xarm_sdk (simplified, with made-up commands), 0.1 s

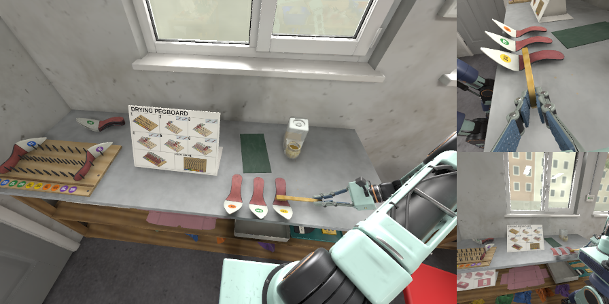R 395 -197 37, 9 80 -60, 99 0 14, 13. Base. Head 6 49. Camera -3 143 757, 66 7 -75, 10 -99 0
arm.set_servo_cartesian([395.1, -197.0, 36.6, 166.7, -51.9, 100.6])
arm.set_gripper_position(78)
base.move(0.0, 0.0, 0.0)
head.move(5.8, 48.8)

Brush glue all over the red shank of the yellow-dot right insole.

arm.set_servo_cartesian([431.7, -197.8, 43.6, 177.8, -52.9, 91.7])
arm.set_gripper_position(54)
base.move(0.0, -0.3, 0.0)
head.move(5.6, 48.7)
